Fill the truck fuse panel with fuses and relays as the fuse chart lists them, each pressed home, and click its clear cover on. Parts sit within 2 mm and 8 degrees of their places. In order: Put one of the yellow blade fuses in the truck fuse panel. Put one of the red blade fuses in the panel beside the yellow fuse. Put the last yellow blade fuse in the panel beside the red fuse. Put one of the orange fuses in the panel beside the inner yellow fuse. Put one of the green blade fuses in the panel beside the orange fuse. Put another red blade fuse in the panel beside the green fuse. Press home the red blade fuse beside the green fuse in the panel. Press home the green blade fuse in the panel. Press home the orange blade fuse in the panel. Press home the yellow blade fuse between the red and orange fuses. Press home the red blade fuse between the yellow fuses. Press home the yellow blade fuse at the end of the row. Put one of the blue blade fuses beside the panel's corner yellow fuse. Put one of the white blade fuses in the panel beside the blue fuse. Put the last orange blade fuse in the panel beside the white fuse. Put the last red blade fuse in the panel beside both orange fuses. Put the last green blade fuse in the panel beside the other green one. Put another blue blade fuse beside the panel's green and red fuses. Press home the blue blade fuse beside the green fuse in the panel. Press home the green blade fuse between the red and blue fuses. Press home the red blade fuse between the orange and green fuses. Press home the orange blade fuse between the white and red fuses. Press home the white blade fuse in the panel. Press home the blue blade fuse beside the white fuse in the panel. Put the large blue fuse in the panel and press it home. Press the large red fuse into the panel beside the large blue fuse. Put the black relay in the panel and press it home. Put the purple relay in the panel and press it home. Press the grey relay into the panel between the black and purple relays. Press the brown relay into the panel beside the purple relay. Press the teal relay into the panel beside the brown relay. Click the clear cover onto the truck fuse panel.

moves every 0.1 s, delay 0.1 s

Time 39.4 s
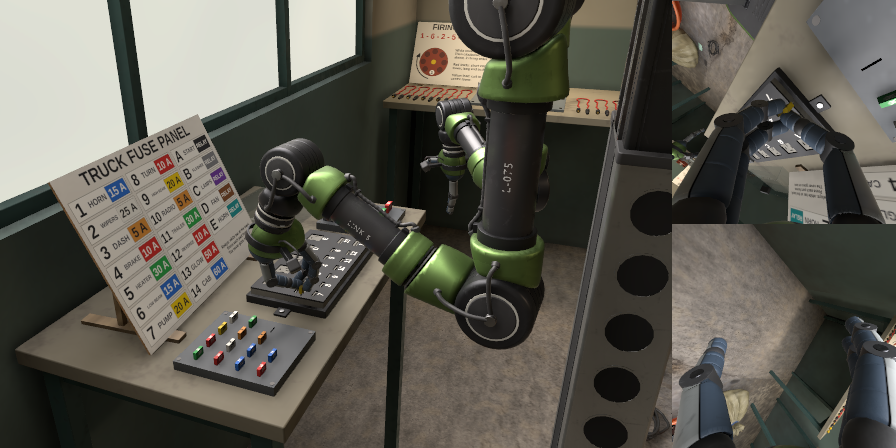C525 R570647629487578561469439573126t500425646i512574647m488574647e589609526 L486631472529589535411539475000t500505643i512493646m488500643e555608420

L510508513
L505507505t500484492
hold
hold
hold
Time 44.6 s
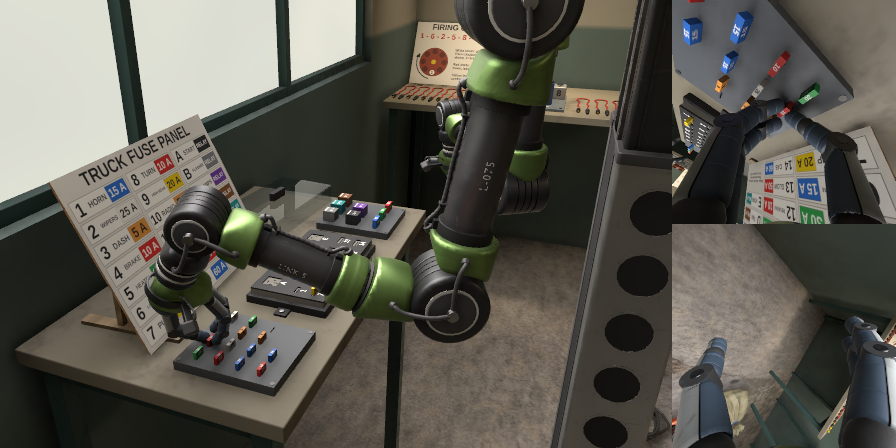C525 R570646629487578561469439573126t500425646i512574647m488574647e589609525 L451638444520590538406529480000t500509645i512492647m488492647e538608423

Lt500486493i500512494m500510495
Lt500479488i500518490m500515492
Lt500481488i500519490m500513493
Lt500481489i500520490m500512494
Lt500482490
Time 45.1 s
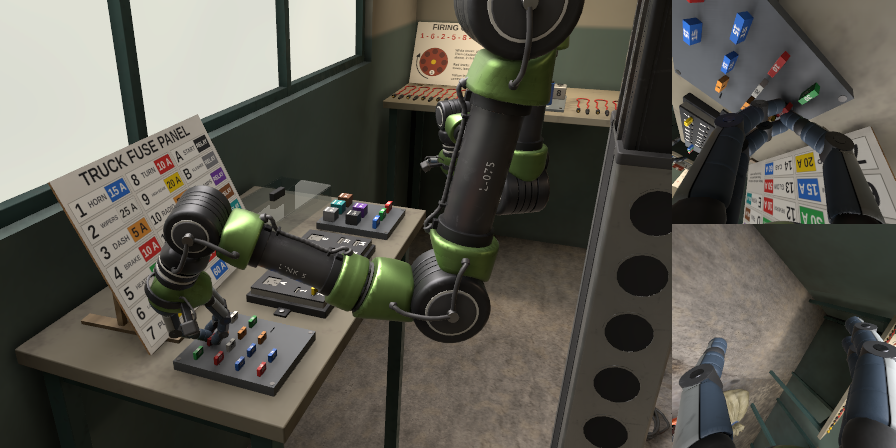C525 R570647629487578561469439573126t500425646i512574647m488574647e589609525 L451638444520590538406529480000t500505643i512493647m488499644e538608423

L501498500t500489494i500516492m500506497
L501496500t500494498i500512495m500502499
L501492500t500495498i500511495m500501499
L500487500
L502482500t500493497m500502499
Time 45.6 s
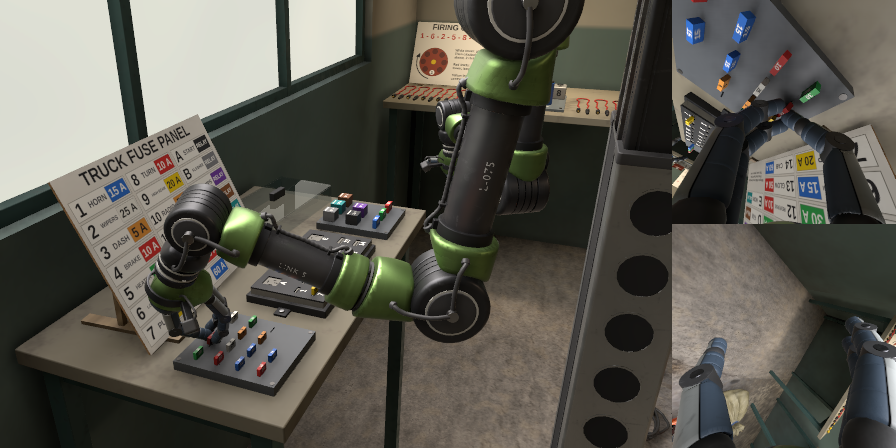C525 R570646629487578561469439573126t500425646i512574647m488574647e589609525 L451637444520590538406529480000t500506644i512493647m488499644e538608423

L504477502
L510477508
L518483517499499498500
L528490526499499496500
L537495535498498494500
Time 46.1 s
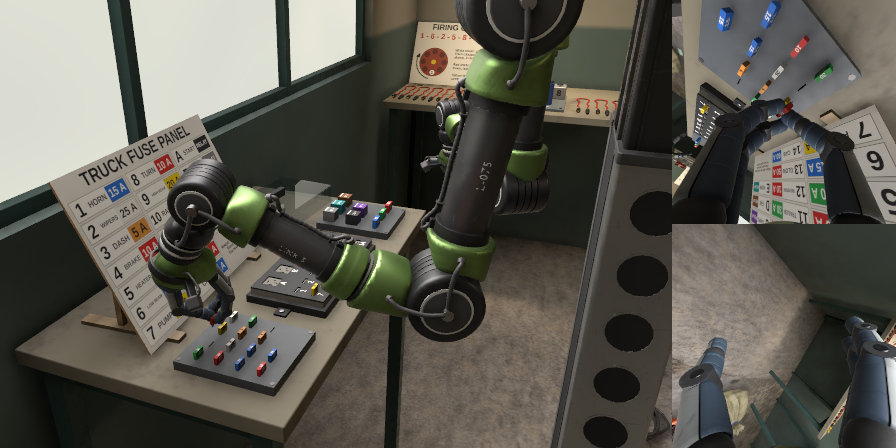C525 R570646629487578561469439573126t500425646i512574647m488574647e589609525 L453629447520590538407529480000t500506644i512493647m488498644e537608424

L543498541498498494500
L546499544498498494500
L547500545499499494500t500492497i500512495m500504499
L547500545499499493500t500490495i500514493m500505497
L547500544499499493500t500488494i500516493m500507497
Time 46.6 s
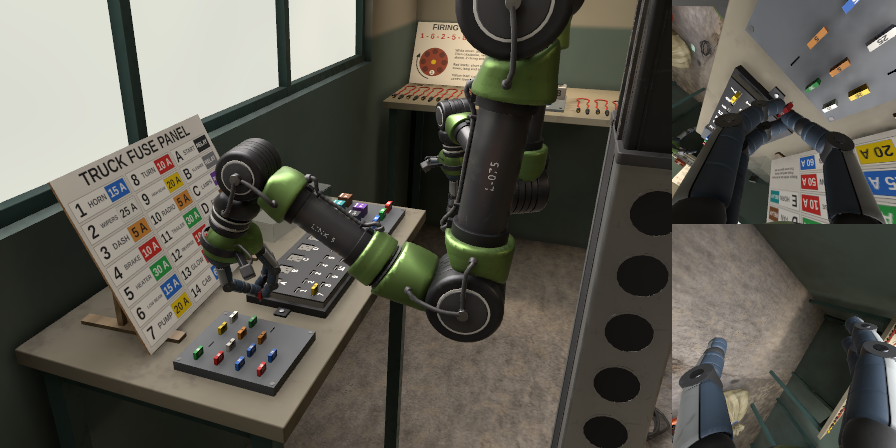C525 R570647629487578561469439573126t500425646i512574647m488574647e589609525 L471628464526590535410536476000t500506644i512493647m488498644e546609424

L546499543498498493500t500486492i500518491m500508495
L541501539498498494500t500484491i500519490m500510495
L534506532t500482490i500521489m500511494
L524511522500499496500
L514514512
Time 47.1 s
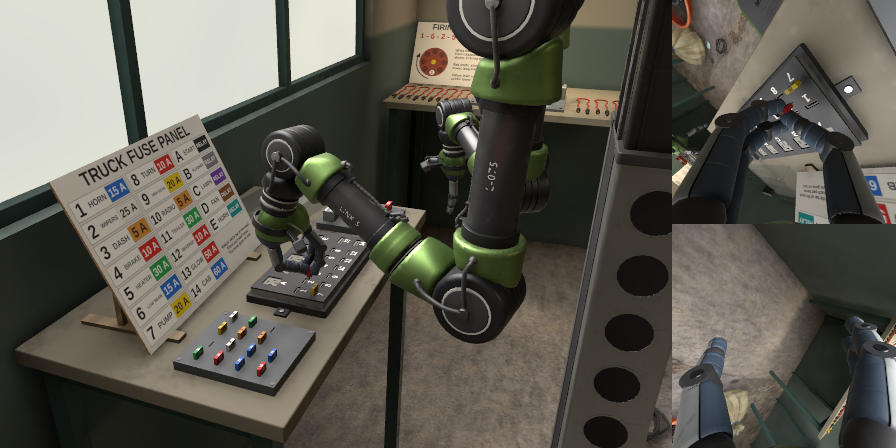C525 R570647629487578561469439573126t500425646i512574647m488574647e589609525 L489629482533588533414543473000t500505643i512493647m488500643e549609423

R501499499 L507513505t500483491
hold
hold
hold
hold
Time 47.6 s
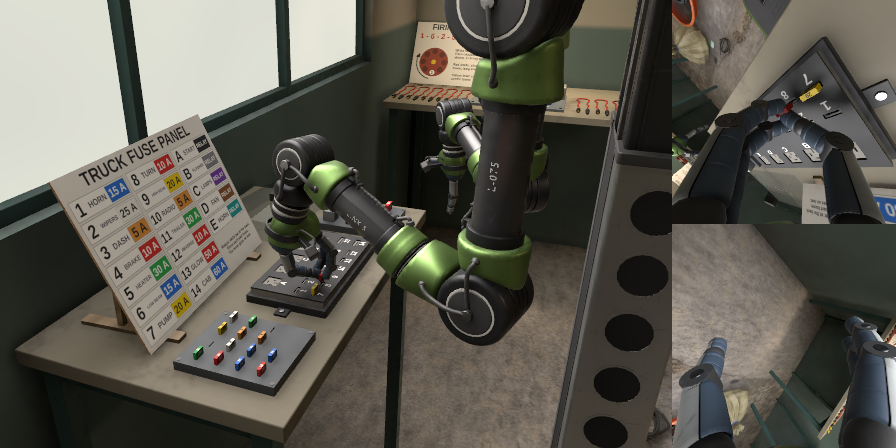C525 R570647629487578561469439573126t500425646i512574647m488574647e589609526 L492633485535587534415545473000t500505643i512493647m488500643e551609422

L500501499499499499500
L500502499497498498500i500522488
L500503499
L501504499499498500500
L501505499502499504500
L501505499504500509500
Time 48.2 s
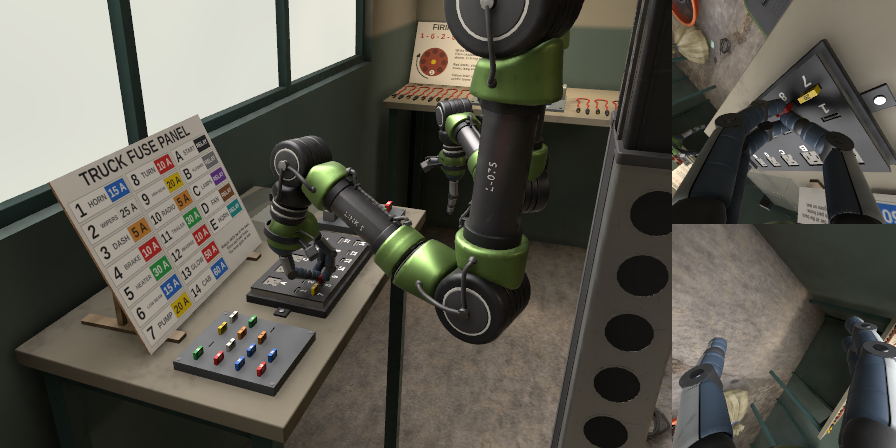C525 R570647629487578561469439573126t500425646i512574647m488574647e589609525 L492634485536588532416546470000t500505643i512493647m488500643e550609422

L501506499505500513500
L500506499505500514500
L500506499504500511500
Lt500485492
hold
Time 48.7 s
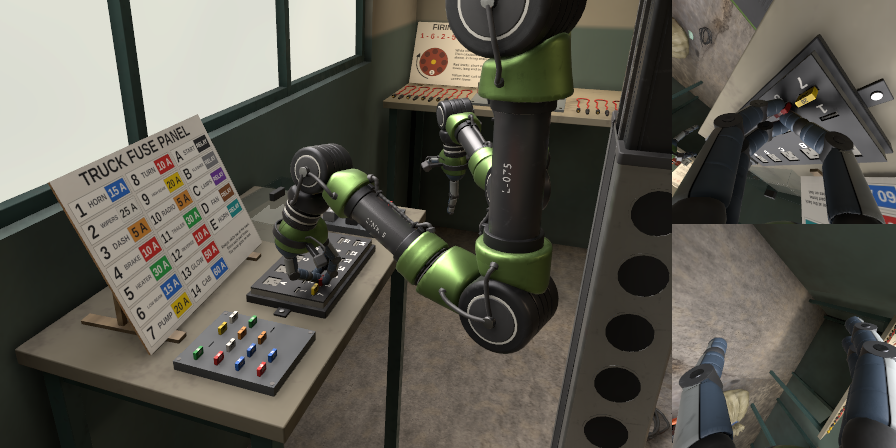C525 R571646629487578561469439573126t500425646i512574647m488574647e589609525 L492635485523590538410534472000t500504643i512492646m488500643e557608416

hold
hold
L500502499502500505500t500492496i500512495m500505497
L502499499503500509500t500501500i500501500m500501500
L502498499504500511500t500502500i500499500m500499500
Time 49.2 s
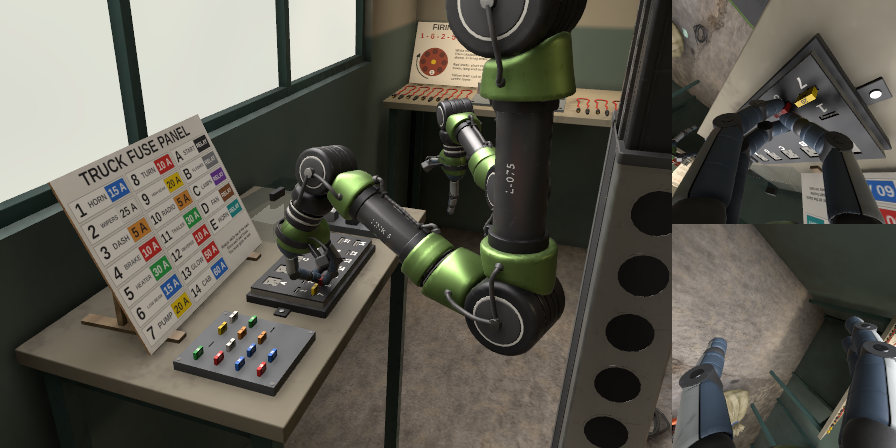C525 R571647629487578561469439573126t500425646i512574647m488574647e589609525 L492635485520590539409532472000t500504643i512492646m488500643e559608415

L502499499504500511500t500502500i500498500m500498500
L502499499504500510500t500503500i500496500m500496500
L502497499503500507500t500505500i500494500m500492501
L502492499502500505500t500507501i500494500m500490502
L500486498t500503501i500499500m500494502
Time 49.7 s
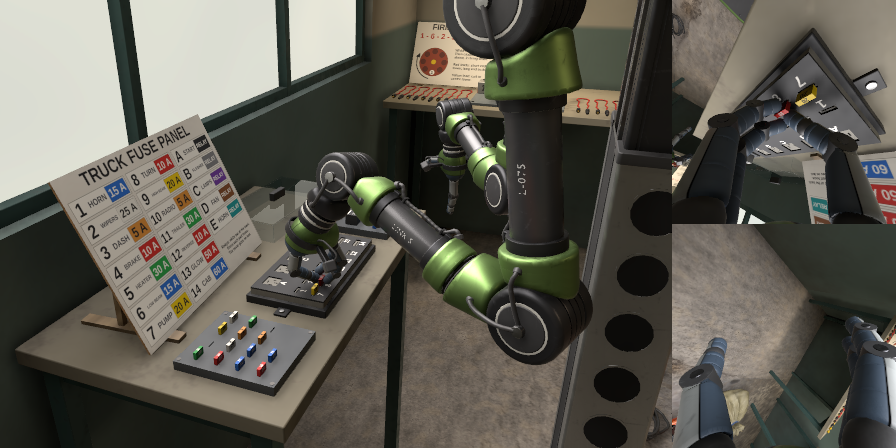C525 R571646629487578561469439573126t500425646i512574647m488574647e589609526 L493635485507590543406520474001t500509644i512487646m488495644e565606408

L493482493500500500500t500502501i500502500m500496502
L483481485500501498500
L469486475499502497500
L458492465498503496500
L451496459498503496500
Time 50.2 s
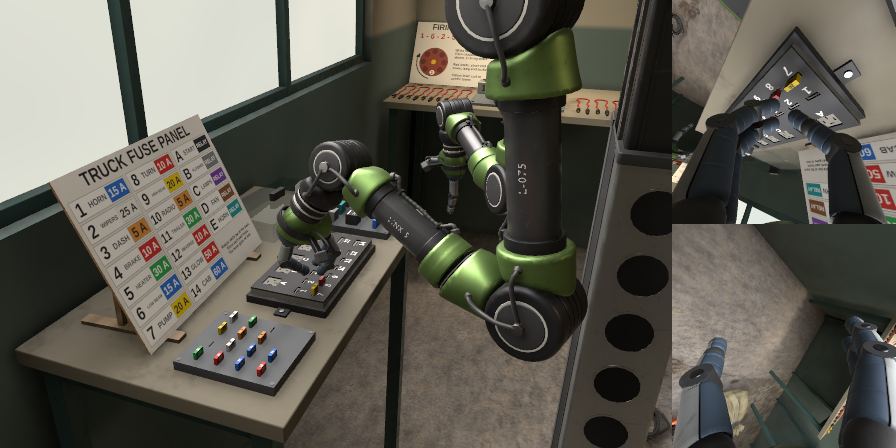C525 R571646629487578561469439573126t500425646i512574647m488574647e589609526 L488628481507590544405520475008t500513645i512487646m488488646e564607412

L447499456498503496500
L446499456497503496500
L447499456497503496500
L452501459497503496500
L458504464497503496500
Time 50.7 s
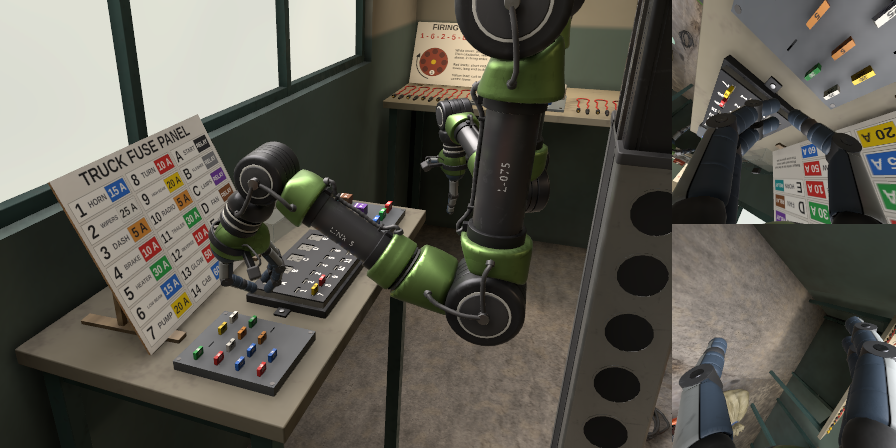C525 R571647629487578561469439573126t500425646i512574647m488574647e589609525 L466628463516590540406526478008t500513645i512487646m488488646e549609423

L471512474
L482520484
L492524492
L497521497
L500514499
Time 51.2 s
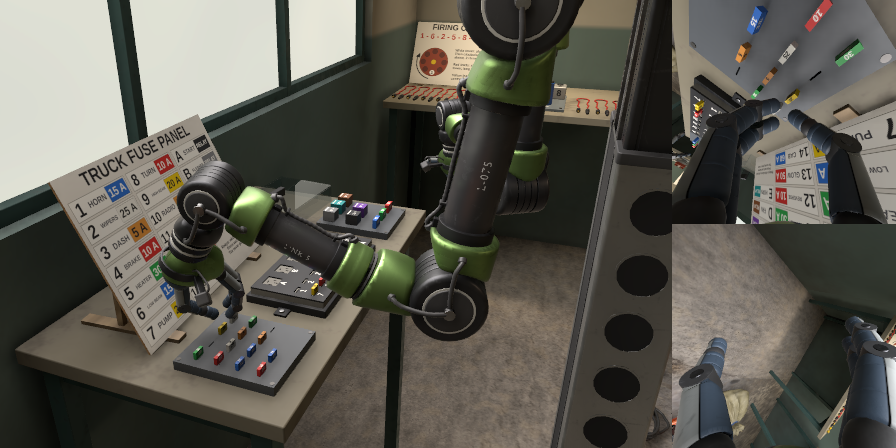C525 R570646629487578561469439573126t500425646i512574647m488574647e589609525 L454633452520590538406529481008t500513645i512487646m488488646e539608424

hold
hold
hold
hold
L501501499t500498500i500503500m500502500
L502503499t500497499i500502499m500503499
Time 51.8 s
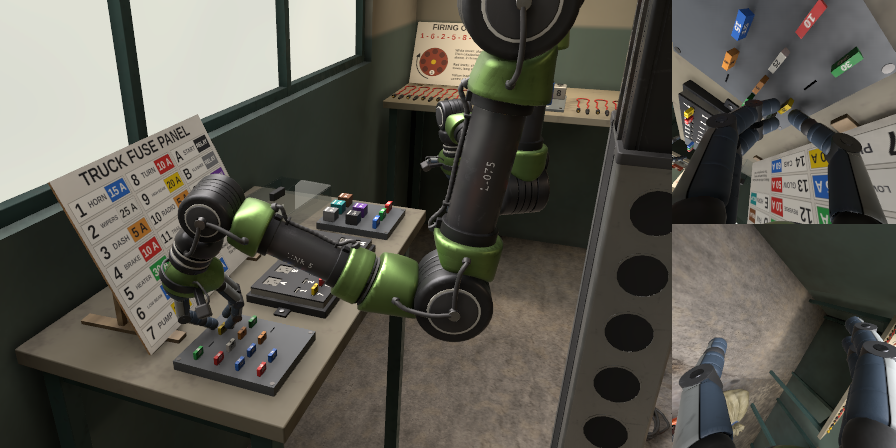C525 R571647629487578561469439573126t500425646i512574647m488574647e589609525 L453637452520591537406529480008t500513645i512487646m488488646e540608424

Lt500498500i500502500m500503500
Lt500497501i500504501m500504501
Li500503501m500504501
Lt500496500i500505500m500505500
Li500503499m500503499
